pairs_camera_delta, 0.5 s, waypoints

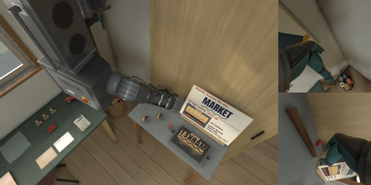R 240 58 1403, 59 76 26, 68 -64 36, 20, tips 15 23 124, 15 71 126, 7 44 74, -10 40 66. L -291 -517 1269, 8 53 85, 51 71 -49, 96, tips 15 12 123, 21 -106 124, 4 -106 125, -13 -107 122. Base. Camera 1300, -6 -53 -84

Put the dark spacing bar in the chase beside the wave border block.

R: position x=-2 y=-9 z=+20 rotation rx=+0.2 ry=-0.3 rz=+0.1 grip=-1 thumb thumb_x=-1 thumb_y=+0 thumb_z=+0 index index_x=+0 index_y=+0 index_z=+0 middle middle_x=+0 middle_y=+0 middle_z=+0 ring ring_x=+0 ring_y=+0 ring_z=-1 | L: position x=+0 y=+0 z=+0 rotation rx=-0.1 ry=+0.1 rz=+0.0 | base forward=+0 left=+0 turn_left=+0.0
